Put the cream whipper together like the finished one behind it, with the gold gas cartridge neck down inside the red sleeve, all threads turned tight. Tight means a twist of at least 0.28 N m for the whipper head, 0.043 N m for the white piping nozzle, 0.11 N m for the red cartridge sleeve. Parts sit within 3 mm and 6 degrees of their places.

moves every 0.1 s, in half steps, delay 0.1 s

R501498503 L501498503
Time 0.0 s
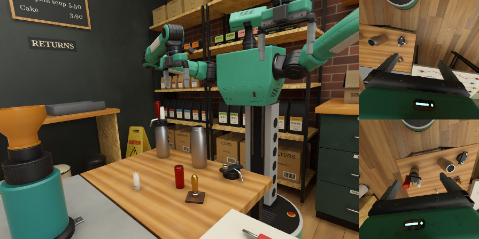C510 R496503469500600500570500428110e461461555 L573486393501600500570500429110e664445406

B504500494
B513501480
B524503462
B534503448
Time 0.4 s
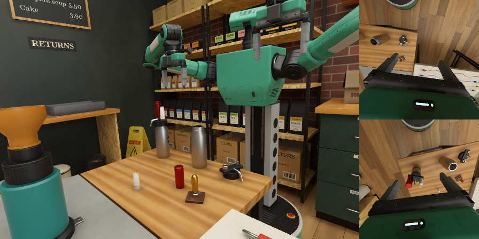C510 R492502471500600500567500426110e460461556 L566486392500600500568500426110e659445403

B539503440
B538503442
B531503451
B521501466
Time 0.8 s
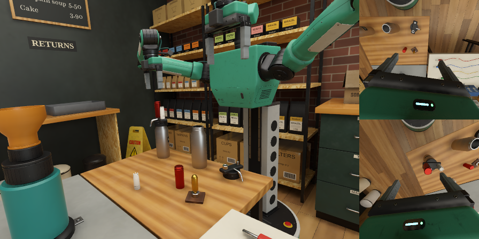C510 R468504479501600501554500416110e452461569 L528487389501600500555500416110e625445386

hold
hold
hold
hold
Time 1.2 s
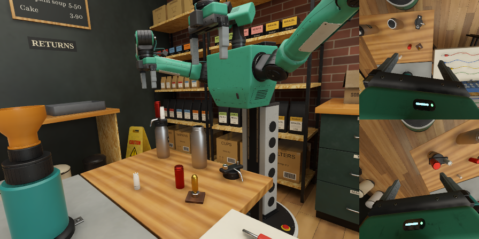C510 R464503484500600500551500414110e450461575 L521486391501600500551500414110e612445381

hold
hold
hold
hold
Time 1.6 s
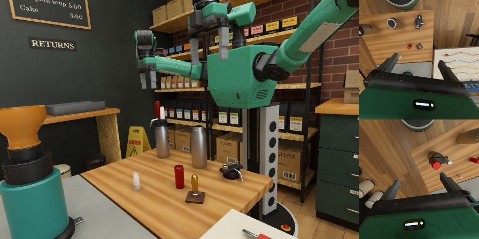C510 R463503483500600501550500414110e450461575 L520487391501600500551500414110e612445381

hold
hold
R504500502498502499494 L501500503
R519500502496508494500 L502510505500506500500
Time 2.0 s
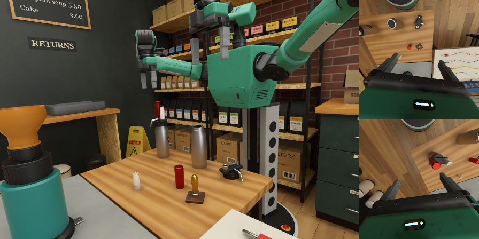C510 R464503483500600500550500414110e450461575 L521486391501600500551500414110e612445381

R544498500493518486500 L507524510500516500500
R582500498486534472500 L513550515500532500500
R613506492479548460500 L520572520500544500500
R625518486475558454500e490546533 L524590524500554500500e515538487
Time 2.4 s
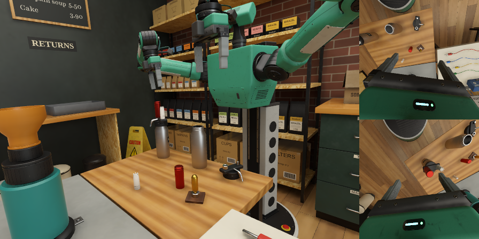C510 R476503482513599492533488407104e450463576 L522494392501600500537500407110e613448380

R622530478473564448500e490554537 L523598526499560502500e514538489
R608548470472566446500e492566538 L525602527500562500500
R590562462470566445500 L525602527500562500500
R568580452470566445500 L523602526500562500500
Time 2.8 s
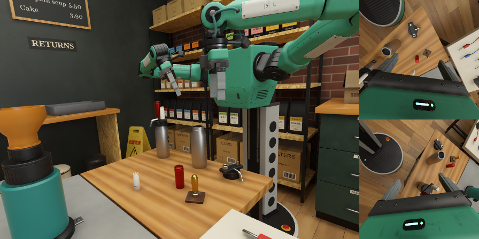C510 R499511477536585462481467408104e448473583 L527515397501600500495500400110e617456377

R550594448472564446500 L523600526499560502500
R534598449474560451500 L522596525499558502500e503532493
R524598452476556456500 L522592523500554500500e498526495
R517590457478548461500 L521580522500548500500
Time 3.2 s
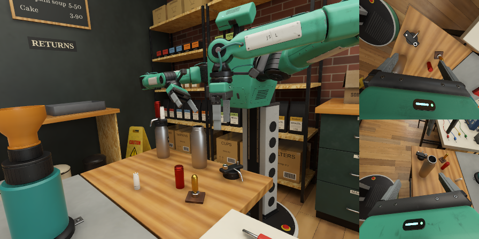C510 R509530466539561431433467434104e448493588 L532536402500600500453500412110e620465375

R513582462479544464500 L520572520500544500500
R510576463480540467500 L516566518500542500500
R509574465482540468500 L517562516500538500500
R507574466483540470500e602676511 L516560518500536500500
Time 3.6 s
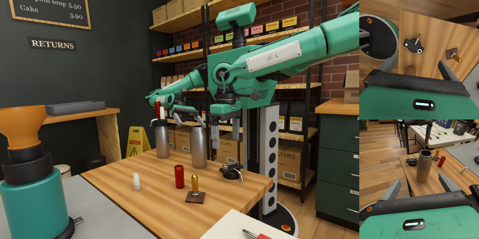C510 R511547457528541413410480462104e455524589 L536552406500600500428500431110e619471374

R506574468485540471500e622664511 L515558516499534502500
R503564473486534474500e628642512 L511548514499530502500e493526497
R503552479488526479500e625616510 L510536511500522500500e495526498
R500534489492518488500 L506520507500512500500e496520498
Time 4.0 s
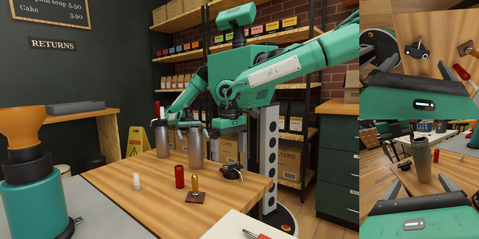C510 R513561451512528405401497487104e478557591 L538563409500600500414500449110e618475373

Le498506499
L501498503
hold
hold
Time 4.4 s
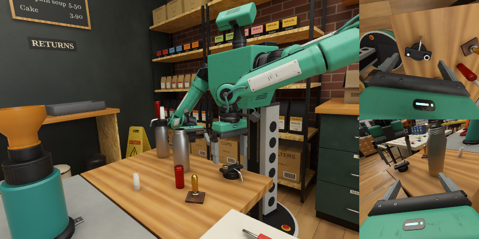C510 R513564450508526404400500492104e489567592 L539565409500600500412500452110e618477373

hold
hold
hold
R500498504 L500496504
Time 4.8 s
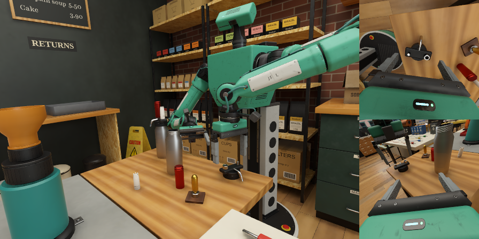C510 R513564450508526404400500492104e489567592 L539565409500600500412500452110e618477373

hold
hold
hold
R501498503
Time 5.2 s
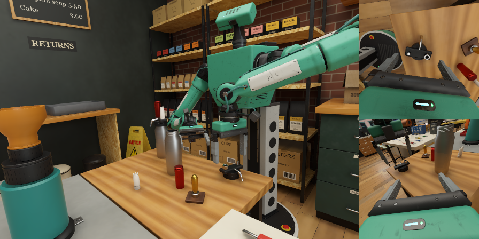C510 R513564450508526404400500492104e489567592 L539565409500600500412500452110e618477373

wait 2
R505496502498498499500
R513490499496494500500
R524484495494490499500e497498492
R536476492490486498500e499498488
R545468492485482493500e496496485
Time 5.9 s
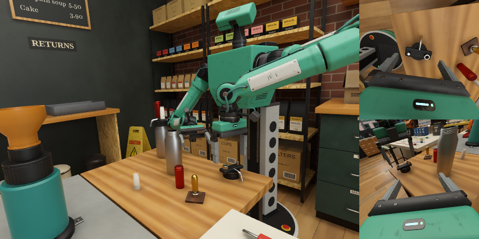C510 R515562449511523403401500488104e489566592 L539565409500600500412500452110e618477373

R552458491481478494500e490494482
R554448492475478491500e488494479
R556438492472478489500e485492476
R553432495469480486500e483490475
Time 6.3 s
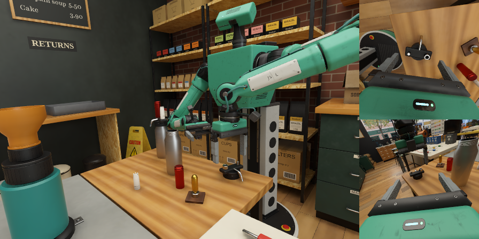C510 R525554447526510404403503474104e488566588 L539565409500600500412500452110e618477373

R543424497467484485500e482486472
R534422498465490484500e480484471
R520420496464496482500e478484466
R504424495466504478500e476482465
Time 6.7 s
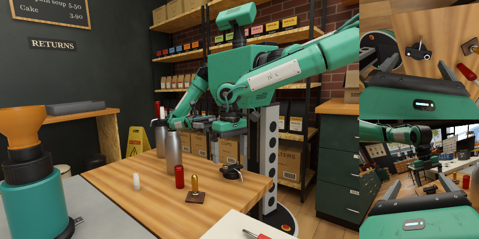C510 R534539446536485408407505463104e485564583 L539565409500600500412500452110e618477373

R488430492469512475500e479482464
R473442488476520476500e479480464
R460458482484526477500e480478462
R448476479493532477500e480480462
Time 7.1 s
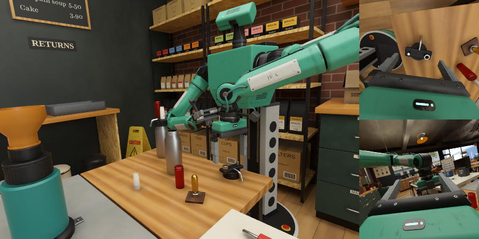C510 R532525443525460412406513468104e482561576 L539565409500600500412500452110e618477373

R443496476501538478500e483480464
R438516477512542483500e485482465
R438534477521542488500e487480466
R442552478529542489500e488482468
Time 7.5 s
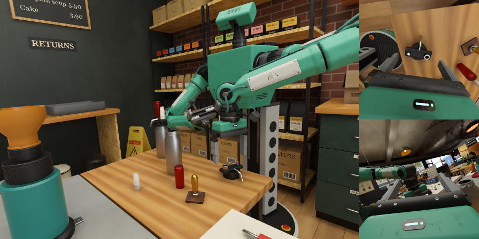C510 R521524438495458409404526493104e478557569 L539565409500600500412500452110e618477373

R446564482536540492500e488480468
R454574490541536497500e487480470
R461578498544530500500e488482473
R469576506545526503500e491482476
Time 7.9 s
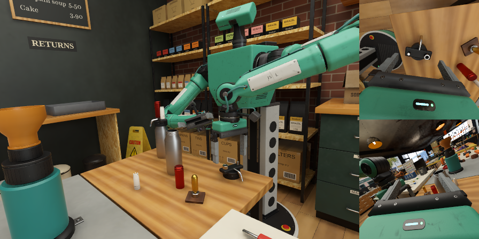C510 R509537434468482407408528527104e476553562 L539565409500600500412500452110e618477373

R475572511545522503500e493484477
R481566513542518504500e492484479
R486558516538514504500e493486481
R488548517532512506500e496488485
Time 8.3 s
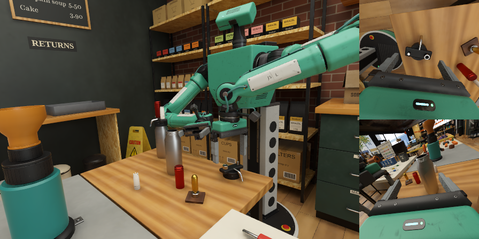C510 R504553435453510412413514548104e474550558 L539565409500600500412500452110e618477373

R493536516526508505500e497492488
R497526512519504502500e497494492
R499512508511502500500
hold
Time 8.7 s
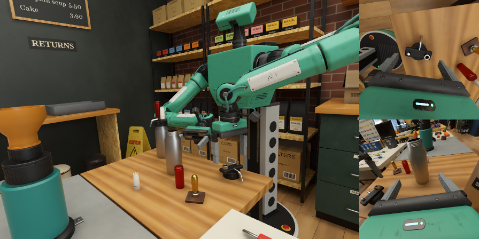C510 R502561438447524419416501555104e473548555 L539565409500600500412500452110e618477373

hold
hold
hold
R492502488 L504512502
R479508473 L508526501
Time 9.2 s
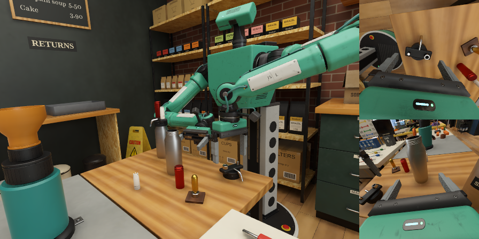C510 R501562438447526419417500555104e473548555 L539565409500600500412500452110e618477373

R469512457 L509538500
R462516448 L507544499
R459516444 L504540500
R460516447 L504530502
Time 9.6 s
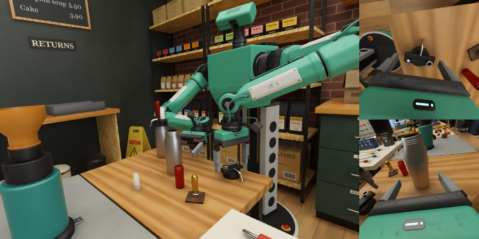C510 R495565428447526420417500555104e473546551 L540573409500600500412500452110e617480373

R466512454 L501516503
R474510464
R486504483
R497500497
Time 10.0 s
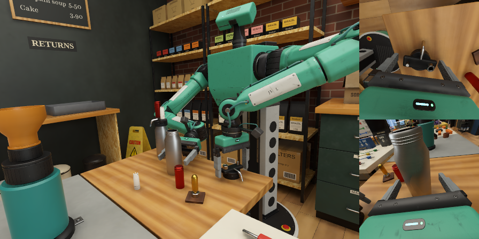C510 R488568419447526420417500555104e474545546 L540577409500600500412500452110e616482373

hold
R501498503500500500460 L501498503500502500462
R501498503500500500460 L501498503
R501498503500500500460
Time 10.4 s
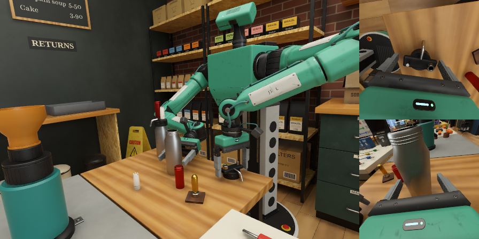C510 R488568419447526420417500555085e475545545 L540577409500600500412500453098e616482373

R501498503500500500474
hold
hold
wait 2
L499478502
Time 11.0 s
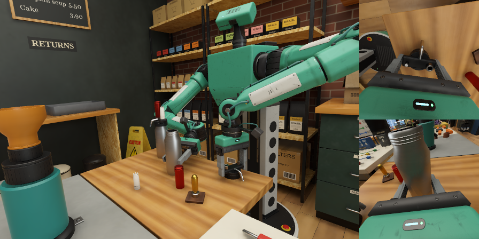C510 R488568419447526419417500555059e475545545 L541577409500600500412500453083e616482373

L494454504498494499500
L473426506498468499500e487472501
L450408508500438500500e466460502
L430398510500416500500
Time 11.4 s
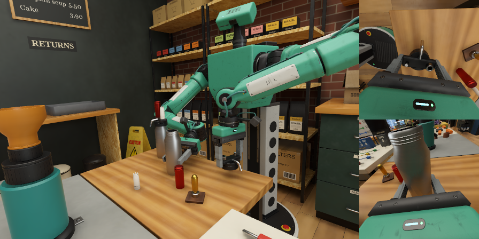C510 R488568419447526420417500555059e475545545 L537566409500600500420500440083e616479373

L421396510500406500500
L415398512502402501500
L411402512502398501500e424450514
L402412513500396500500e410446521
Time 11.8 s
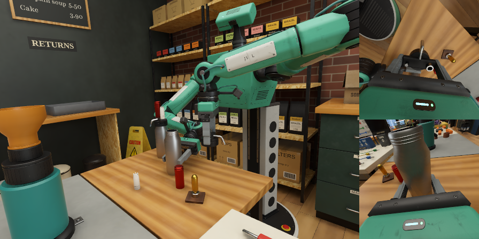C510 R488568419447526420417500555059e474545545 L520545411500600500475500403083e605470374

L395428514500396500500e403454526
L390452516500400500500e399470529
L395470514499410502500e404478533
L420484512499432502500e426488528
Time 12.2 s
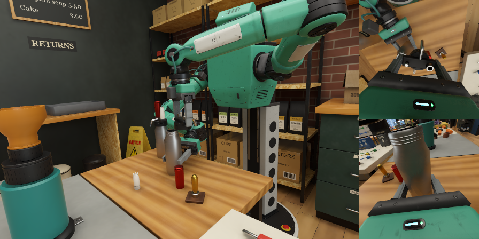C510 R488568419447526420417500555059e475545545 L498533413501600500546500411083e585460379

L450492508499458502500e454496519
L479498504501480503500e476500509
Le490504502
hold
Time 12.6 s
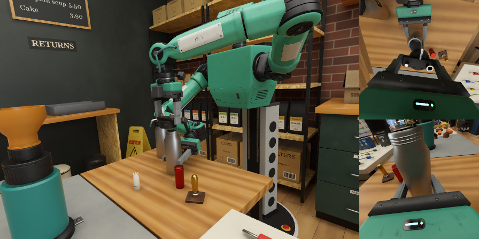C510 R488568419447526420417500555059e475545545 L488532414500600500569500427083e575458383

hold
L501496503
hold
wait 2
L505502518
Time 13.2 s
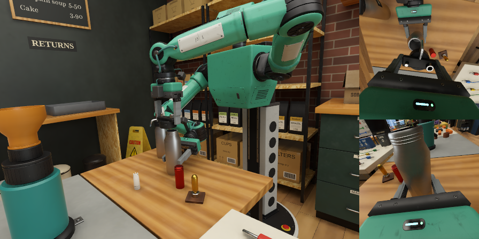C510 R488568419447526420417500555059e475545545 L488532414500600500568500427083e575459383

L510506535
L513510545
L511510540
L508516526
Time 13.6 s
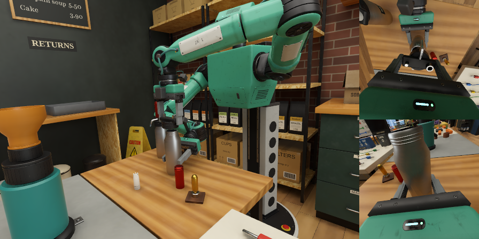C510 R488568419447526420417500555059e475545545 L490533420500600500568500427083e574459384

L504522511
L501524503
L499518502500508500500
L501510503498546499500e490508502
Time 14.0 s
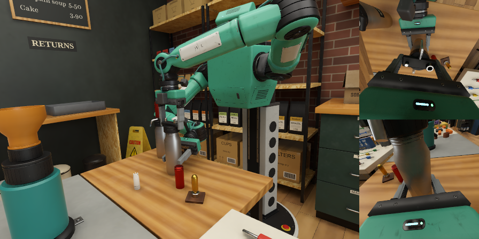C510 R488568419447526420417500555059e475545545 L491538422500600500568500427083e573461383

L500504504500590500500e493508501
L499504502500614500500
L499504502500620500500
R501498503500500500500 L499504502500620500500e497520497
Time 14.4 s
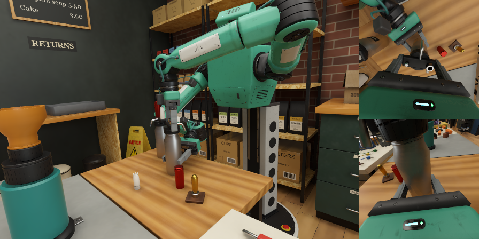C510 R488568419447526420417500555059e475545545 L491539422500600500513500401083e572462383

L499504502500620500500
L498504504500620500500e496514498
L498502504499622502500
L498502504499620502500e496514498
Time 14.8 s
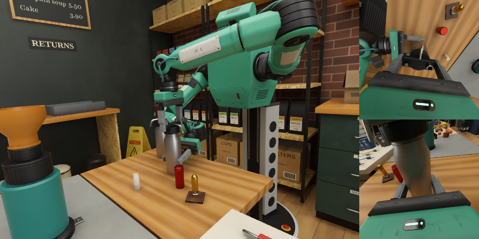C510 R488568419446526420417500555059e475545545 L491539422501600500433500426083e572465383

L498502504499618502500
L498502505499620502500e496514498
L499502506499620502500
L499502506499620502500e498510499
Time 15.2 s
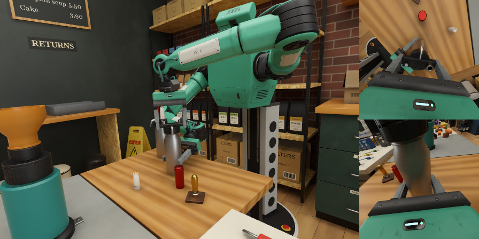C510 R488568419446526420417500556059e475545545 L490539422501600500400501501083e572468382

L500502504501620503500
L500502504501620503500e498510499
L500502504501612503500
L499502506501574503500
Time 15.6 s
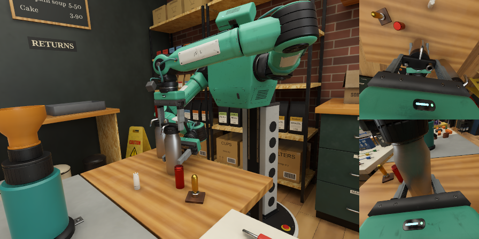C510 R488568419446526420417500556059e475545545 L490539422501600500434501575083e572469382

L499502506501530503500
hold
hold
L500502504501502503525
hold
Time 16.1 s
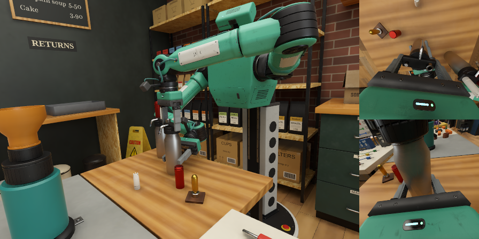C510 R488568419446526420417500556059e475545545 L490539422501600499452501588083e572470382

hold
hold
R501498503 L503498503500472500500
L501498503500426500500e497492503
